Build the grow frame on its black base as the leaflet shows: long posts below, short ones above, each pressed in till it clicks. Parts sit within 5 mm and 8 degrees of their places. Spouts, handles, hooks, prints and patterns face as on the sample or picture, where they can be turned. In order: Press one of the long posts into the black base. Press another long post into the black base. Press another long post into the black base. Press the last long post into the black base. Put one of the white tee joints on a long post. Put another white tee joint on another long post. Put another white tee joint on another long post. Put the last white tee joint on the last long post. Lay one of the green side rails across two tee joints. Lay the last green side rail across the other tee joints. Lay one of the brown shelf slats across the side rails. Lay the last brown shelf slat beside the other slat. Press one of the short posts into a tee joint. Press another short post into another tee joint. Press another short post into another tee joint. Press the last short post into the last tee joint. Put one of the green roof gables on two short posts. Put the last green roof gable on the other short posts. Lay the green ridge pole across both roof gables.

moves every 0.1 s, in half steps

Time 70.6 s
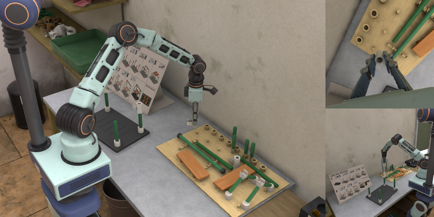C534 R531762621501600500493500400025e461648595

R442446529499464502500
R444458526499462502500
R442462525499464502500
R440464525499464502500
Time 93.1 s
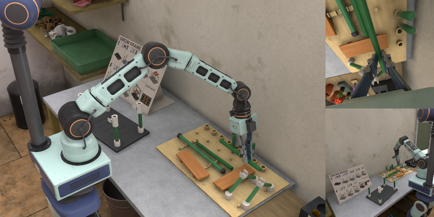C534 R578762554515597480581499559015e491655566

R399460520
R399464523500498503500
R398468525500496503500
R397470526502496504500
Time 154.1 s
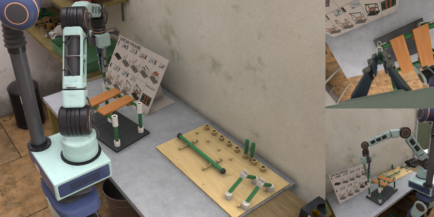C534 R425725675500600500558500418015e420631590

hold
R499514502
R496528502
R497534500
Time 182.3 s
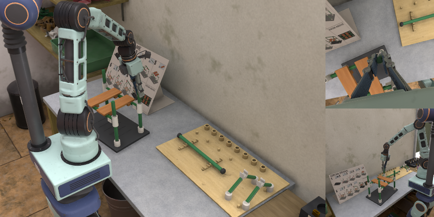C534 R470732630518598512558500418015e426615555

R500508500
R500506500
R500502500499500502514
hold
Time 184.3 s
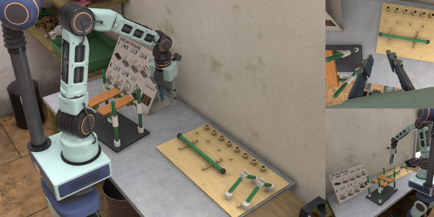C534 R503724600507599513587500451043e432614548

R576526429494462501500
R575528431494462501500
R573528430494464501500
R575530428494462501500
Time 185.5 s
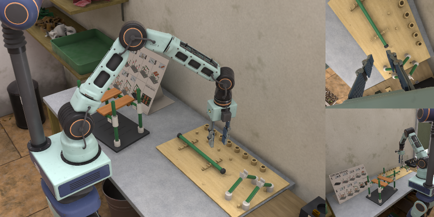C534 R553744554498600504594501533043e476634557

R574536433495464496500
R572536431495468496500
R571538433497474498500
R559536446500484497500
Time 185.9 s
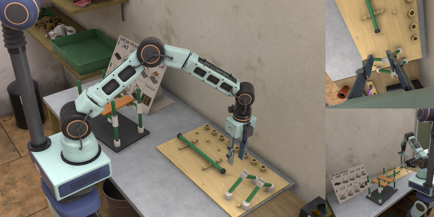C534 R569752539498600501584501555043e490647549

R543530462500492497500
R523516482
R508506496
R500500500500500497500
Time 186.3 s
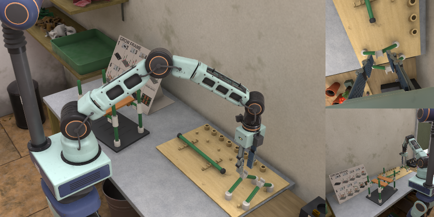C534 R575757533499600501582500558043e495653546

hold
hold
R500518500
R501534498e510516507
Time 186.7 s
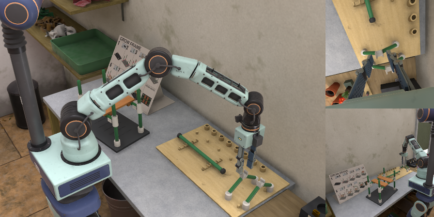C534 R575758533500600501582500558043e495653546

R501536498
R500526500
R500514500
hold
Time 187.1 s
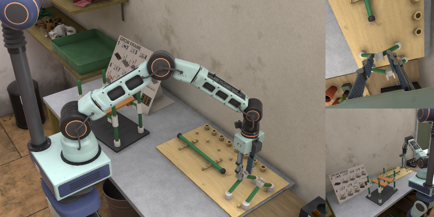C534 R575764533500600500582500558043e497655547

R500500500
R499500502500500500460
R500500500500500500460
R500500500500500500460
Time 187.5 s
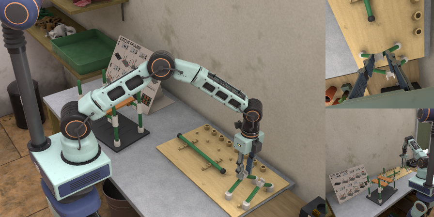C534 R575764533500600500582500558031e497655547

R500500500500500500463
hold
hold
hold
hold
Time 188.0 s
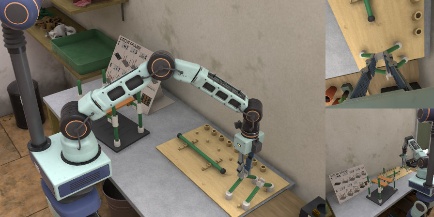C534 R575764533500600500582500558024e497655547

R495480506
R485462517
R466454540
R448456558
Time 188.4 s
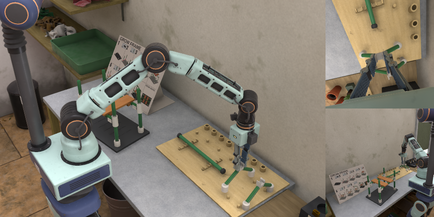C534 R570757539500600501582499558024e492649549

R438458568
R433458572
R430460573500498503500e436450533
R429462570500496503500e436456530
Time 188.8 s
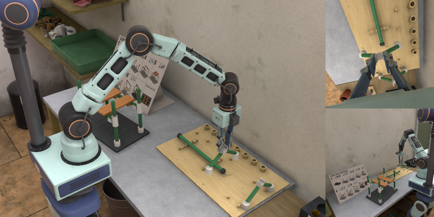C534 R555748555500600500581500559024e479637556

R430464573
R429464570500498500500
R428464569500496500500
R427464570
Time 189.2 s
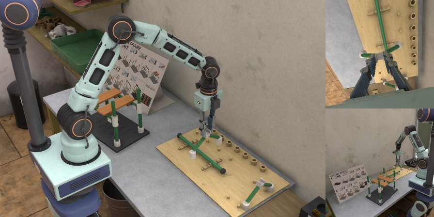C534 R539739570501600500580499561024e464627559

R428464569500498503500
R425464569500496503500
R423464568
R425466566
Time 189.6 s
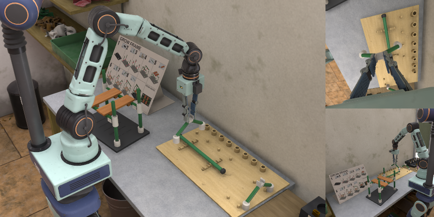C534 R522732585500600500579500562024e450621559

R423466568502498501500
R423466568500496503500
R423466565499496502500
R424468563
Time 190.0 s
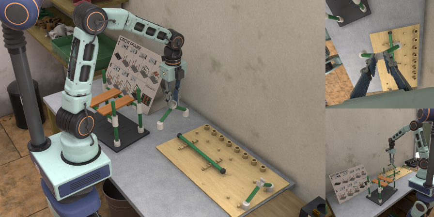C534 R505724600500600500577500564024e440617555

R420468566502498501500
R421468564502496501500
R420468563
R419468564502498501500
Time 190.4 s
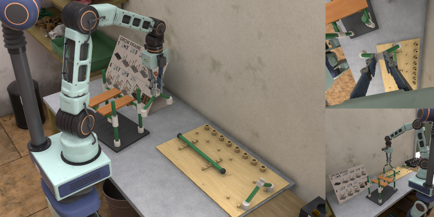C534 R488717614500600500576500565024e433615553

R419468564502498501500
R421470561500496500500
R418470562
R416470560502498501500
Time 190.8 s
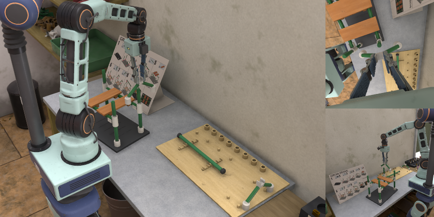C534 R469711627501600500574500567024e429615552

R418472559500498503500
R416472560500496503500
R414474561e482504524
R413474558502498501500
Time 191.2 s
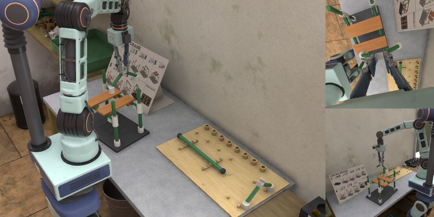C534 R450704640499600500573500568024e426615557

R413474558501496498500
R414476556
R413480555502498501500
R410482556500498503500
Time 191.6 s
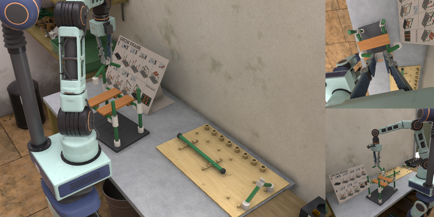C534 R431699652500600500572500570024e423617564

R410484556502498501500
R411492551
R427506539
R454518526
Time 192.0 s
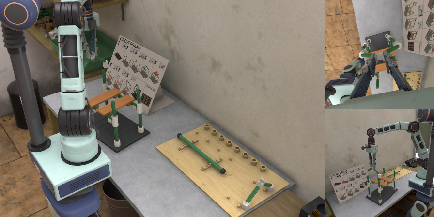C534 R414699662500600500571500570024e419621573

R479514512
hold
hold
hold
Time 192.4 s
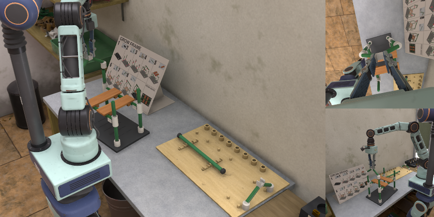C534 R412700663500600501571500570024e418622574

R502500501
hold
R498506499
R495518496500498500500
R492528497
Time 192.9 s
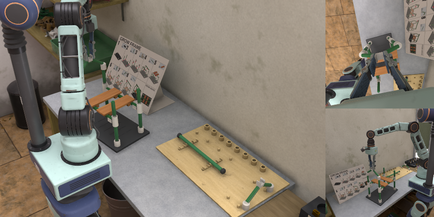C534 R412703662500600501571500571024e418622574

R494530501
R498532503
R500538503500500500500
R499542502
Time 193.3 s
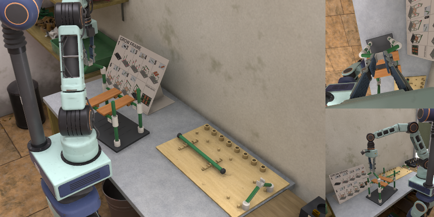C534 R411709663499600500571500571024e418622576

R497542500
R499540502
hold
hold
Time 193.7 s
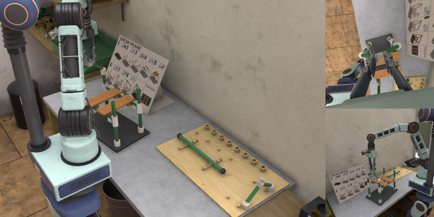C534 R411709662500600501571500571024e418622576

R499524502
R500512500
R500504500
R500502500499500502514
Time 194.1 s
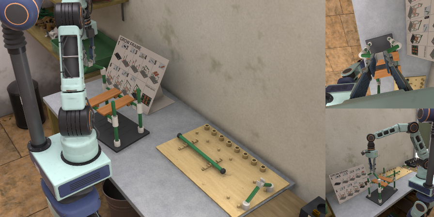C534 R411709663500600501571500571024e418622576

hold
R500500500
hold
R500494500
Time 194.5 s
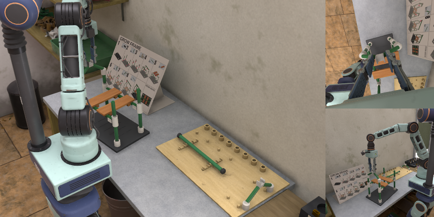C534 R411709663499600500571500571038e418622576

R500472500
R504452498
R520454483
R540470465
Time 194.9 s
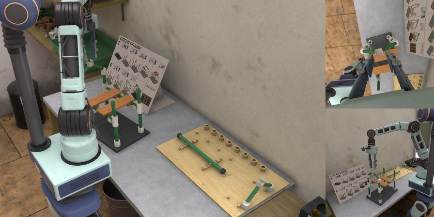C534 R414700660499600500570500571038e419621573

R565488448
R580502437498500499505
R585510431
R586516429500502500500
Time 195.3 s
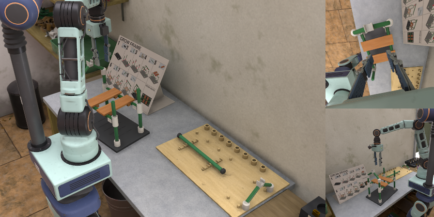C534 R431701647499600501571500571043e423616561

R586520429
R585520431
R585522431498502499500
R585524431
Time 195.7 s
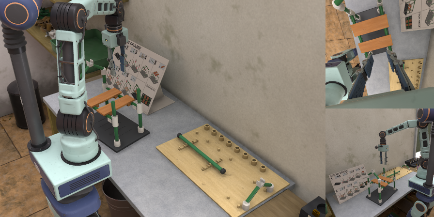C534 R450705631499600501572500570043e425614550

R585524434
R584524432498502499500
R584524432
R585526431
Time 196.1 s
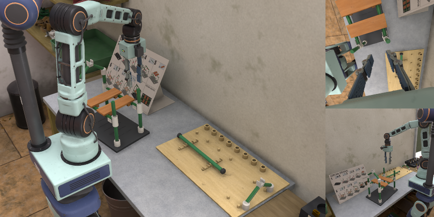C534 R469711617499600501572500569043e426613544

R584526432498502499500
R583528434
R584528432
R584528432498502499500
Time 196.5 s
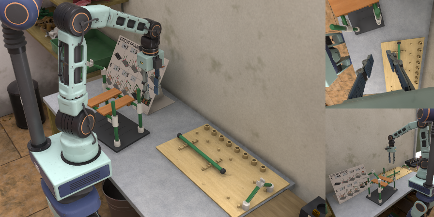C534 R488717602499600501573500568043e428613544

R584528432
R583528434
R583528434500502500500e530508530
R583528434
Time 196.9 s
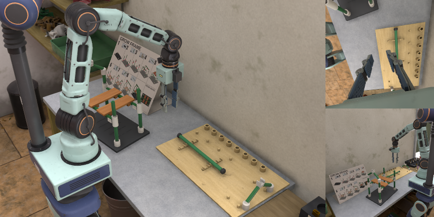C534 R506723587498600501574501567043e435615549

R583530437
R584530432500502497500
R583530434
R583530434
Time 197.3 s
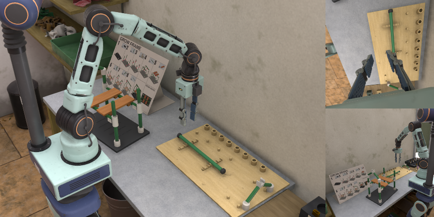C534 R525730572499600501575500567043e447619556

R583530434498502499500
R583530434
R584532432500502497500
R583532434500502497500
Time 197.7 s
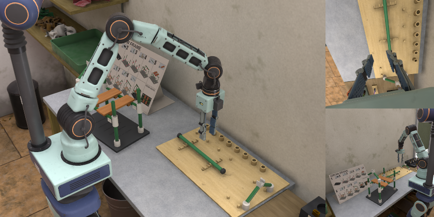C534 R543737558499600500576501566043e463626558

R583532434
R584532435e576552491
R584532435500502497500e574556487
R581532436e571558477
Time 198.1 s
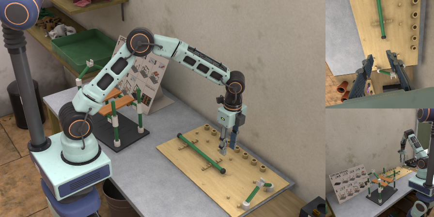C534 R562744543499600500576501565043e480638555

R584534432500502497500e572564469
R583534434e571572463
R583536434
R580536437
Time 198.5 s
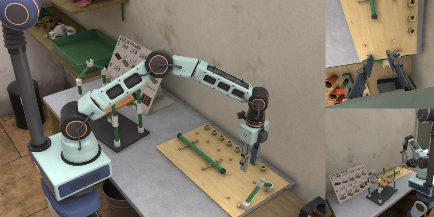C534 R579752529499600500577501564043e495654547

R569534446
R551530460501502498500
R527516480
R509504494
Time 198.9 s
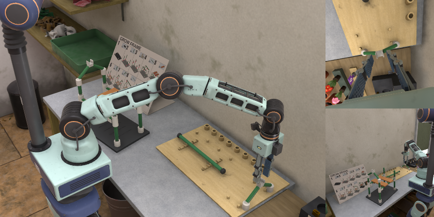C534 R588757522499600501577500564043e504669538

R502498501498500499500
hold
hold
hold
hold
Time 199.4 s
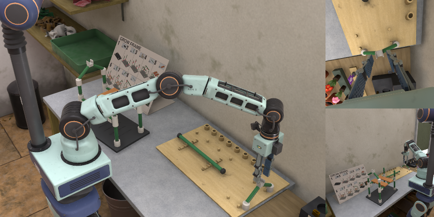C534 R589757522499600500577500564043e504669538

R500518500
R500534497
R500538497
R500526500
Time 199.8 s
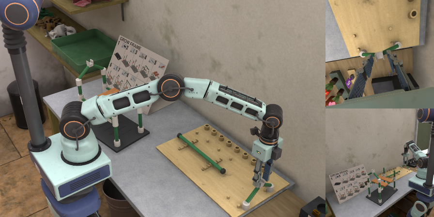C534 R589763521499600500577500564043e505671538

R500514500
R500504500
hold
R500500500500500500460
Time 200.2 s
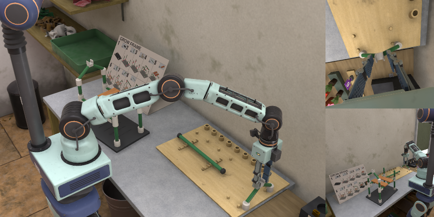C534 R588764521499600500577500564043e505672538

R502500501500500500460
R500500500500500500460
hold
hold
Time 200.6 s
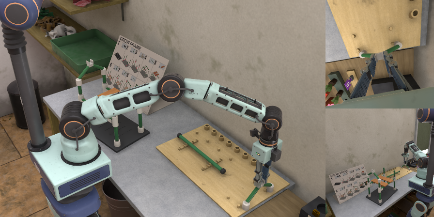C534 R588764521499600500577500564024e505672538

hold
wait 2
R494480505
R482458514
R458446531
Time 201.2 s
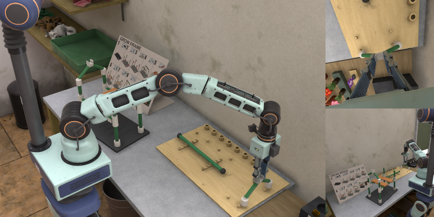C534 R586758523500600500577500564024e503667540

R435448545e449410550
R423450555500498500500e438408554
R420450558
R418452559
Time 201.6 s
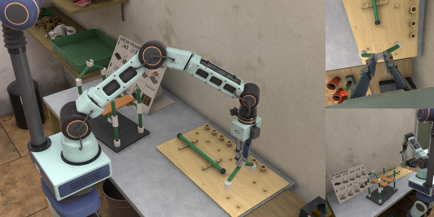C534 R569747535501600500577499564024e490647550

R418452559500498503500
R418454559
R420456558500498503500
R419456560
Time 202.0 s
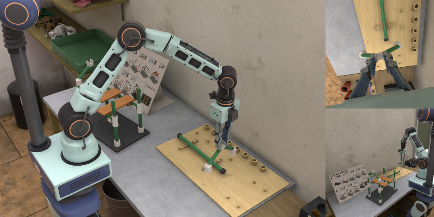C534 R551737548501600500576499566024e473632555

R419456560500498503500e422454512
R418456559
R418458559
R420458558499498502500
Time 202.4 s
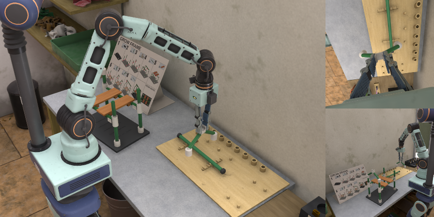C534 R533728561501600500575499566024e455622555

R419458560
R418458562500498503500
R418458562
R418458562500498503500
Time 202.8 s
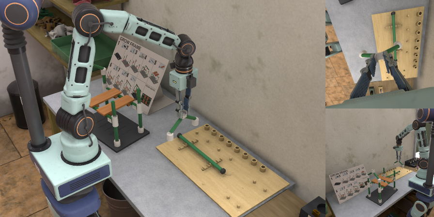C534 R515719574500600500574500568024e439616549

R419460560
R416462560500498500500
R416462560
R416462560500498503500
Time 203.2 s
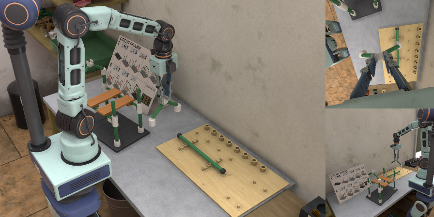C534 R496710588501600500573500568024e428613540

R418464562500498503500
R418466562
R415466562502498501500
R414470564
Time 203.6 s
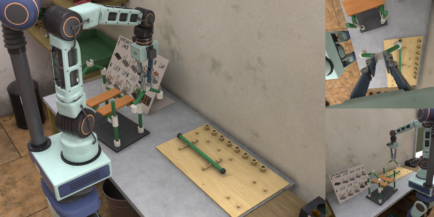C534 R478703601500600500572500570024e423613535

R416472565502498501500
R416478565
R418486562500498503500
R436502547
